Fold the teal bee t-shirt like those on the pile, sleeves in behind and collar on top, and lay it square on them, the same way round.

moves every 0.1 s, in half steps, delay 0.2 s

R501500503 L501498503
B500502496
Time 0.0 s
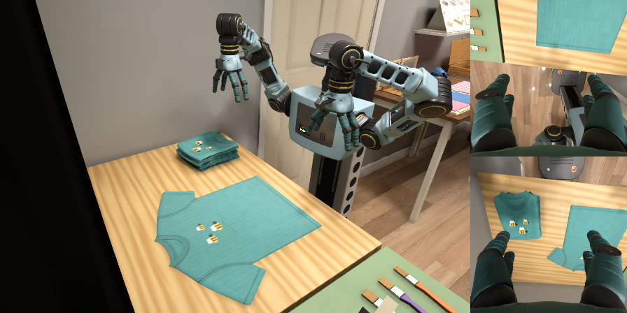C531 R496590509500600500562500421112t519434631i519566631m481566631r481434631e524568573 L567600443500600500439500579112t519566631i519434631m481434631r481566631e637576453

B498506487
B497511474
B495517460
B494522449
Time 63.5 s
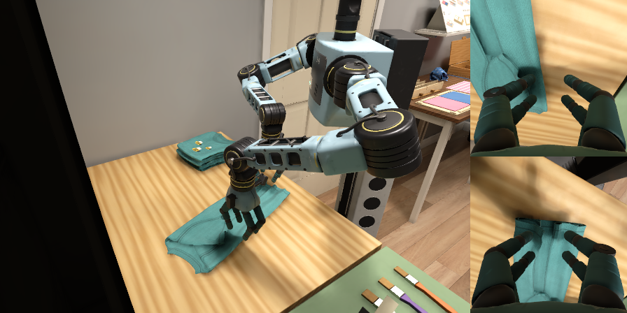C531 R528650471500600500584500445045t518469631i519531631m481530631r481470631e517588546 L503646402501600500570499428043t519531630i519472630m481472630r481529630e562564362

hold
hold
R501498503t500503500i500496500m500496500r500504500 L502498505500504500500t500495500i500505500m500505500r500495500
Rt500511497i500484496m500484496r500516496 L502498510500508500500
R502498505500498500500t500504499i500494499m500494499r500506499 L503500519500512500500t500495500i500505500m500505500
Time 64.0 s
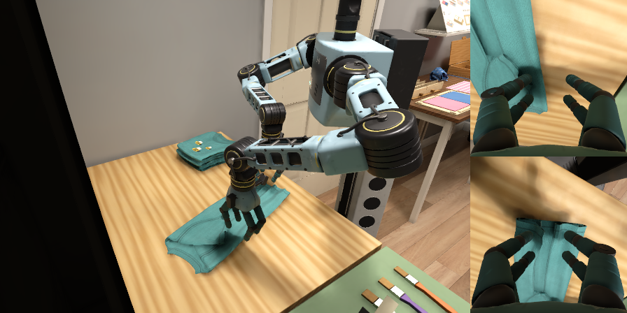C531 R528650471500600500584500446044t518470631i519530631m481530631r481470631e517588547 L503646402501600500569500428049t519532631i519468631m481468631r481532631e562563362

R503500508t500513497i500482495m500482495r500518495 L502500525499518502500t500496499i500506499m500506499r500495499
R504500510500496500500t500496502i500505502m500506502r500494502 L504502532499524502500t500490497i500515496m500515496r500485496
R503500512500496500500 L503502538499530502500t500499500i500501500m500501500r500499500
R503500514500494500500t500493502i500510503 L505502545502536501500
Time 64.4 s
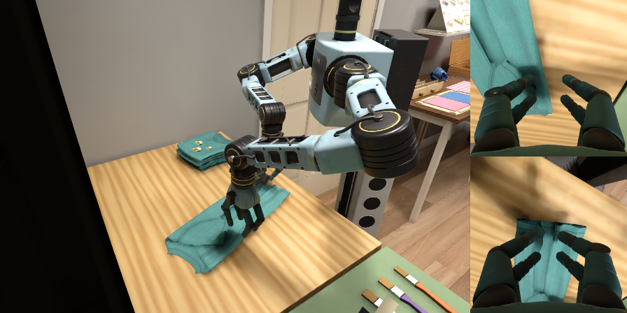C531 R528650472500600500585500447020t518480629i519517628m481516628r481483628e517588547 L504647405500600500562500421034t519525630i519476630m481476630r481525630e560564362

R504500517498494499500 L505504550502540501500
R503500519497492501500 L505504550502542501500i500496501m500496501
R505500519499492502500 L506504553501544503500t500501500
R504500521499492502500 L508502553501544503500
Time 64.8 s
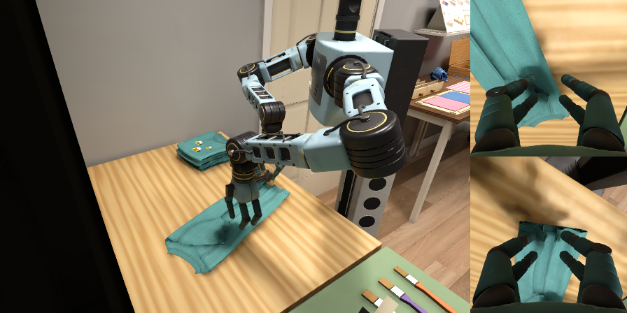C531 R529650474500600499586499449036t518473631i519526631m481526631r481474631e517588549 L504647412500600500544500410036t519526631i519474631m481474631r481526630e557564363

R505498524500490500500 L510502552501542503500e462500512
R504498526498490499500 L510502552500542500500
R505500528498490499500e498488525 L510504552500542500500
R505500528500490500500 L513504551500544500500
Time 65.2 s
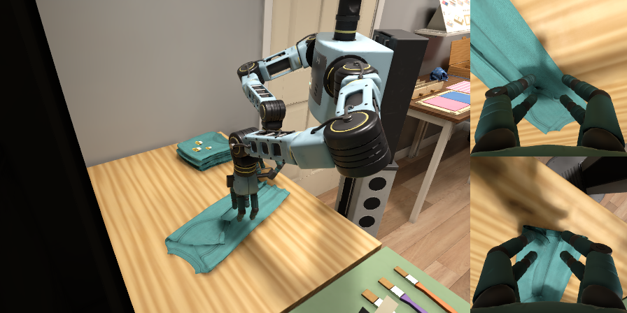C531 R529650478500600499589500454037t518473631i519527631m481527631r481473631e517587553 L505648422499600501519501402038t519527631i519473631m481473631r481526631e551565365

R505500528500488500500 L513502551502544501500
R506500527500488500500 L516502550502544501500
R506500527497488501500 L516502550501542503500
R505500528497490501500 L517502551501542503500
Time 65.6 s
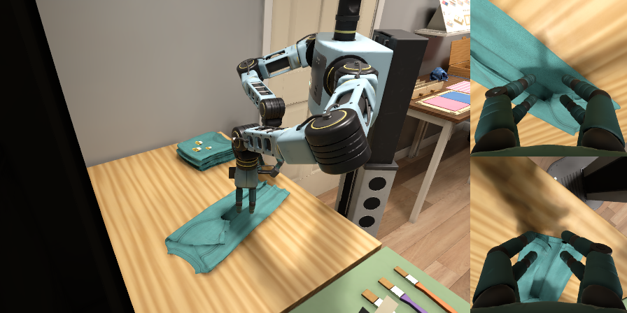C531 R530650482500600498592499460037t518473631i519527631m481527631r481473631e517585558 L507649430499600501492501400038t519527631i519473631m481473631r481526631e543565368

R505500528499490502500 L517502551501542503500
R505500528500490500500 L520500550502542501500
R505500528500488500500 L520500550502542501500
R505500528500488500500 L521500548502542501500e461502529
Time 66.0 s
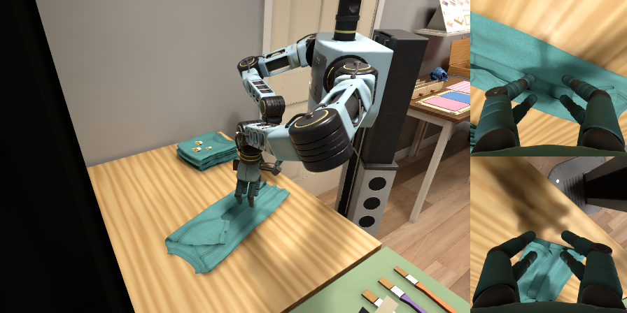C531 R530650487499600497594500467037t518473631i519527631m481527631r481473631e518585563 L509650439498600502467501406038t519527631i519473631m481473631r481526631e537567371

R505500528500488500500 L523500549502544501500e461502531
R505500528497490501500 L523500549502544501500e461498529
R505500528497490501500 L523500547499542502500
R506500527498488499500 L525500548499542502500
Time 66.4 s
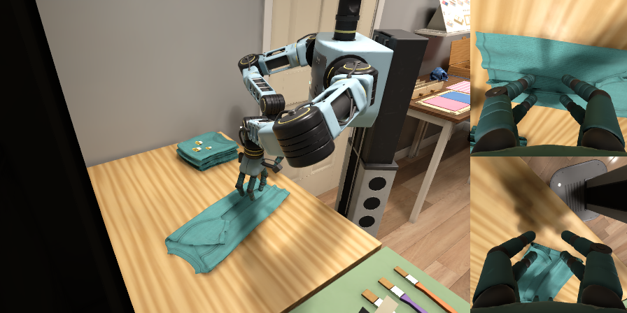C531 R531650492499600496597500474037t518473631i519527631m481527631r481473631e519583569 L513650449499600504440502420038t519527631i519473631m481473631r481526631e529567377

R506500527500488500500 L526502546502542501500
R504500526500488500500 L526502546502544501500
R504500526499490502500 L526500546502544501500
R504500526499490502500 L528500547501542503500
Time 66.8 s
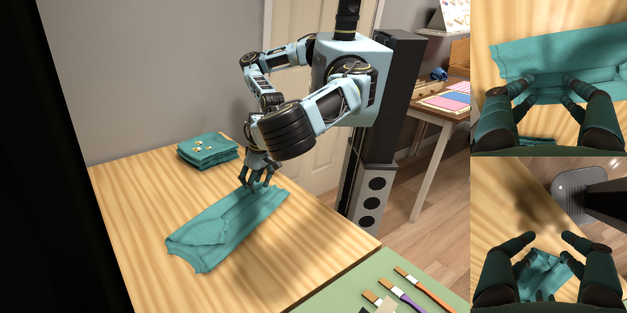C531 R532650497500600495598499481037t518473631i519527631m481527631r481473631e520582574 L518650457499600504421502438038t519527631i519473631m481473631r481526631e522568383

R504500526500490500500 L528500547502542501500
R505500524500490500500 L529500545502542501500
R504500521500492500500 L529500543502542501500
R505500519498492499500 L530500541502542501500
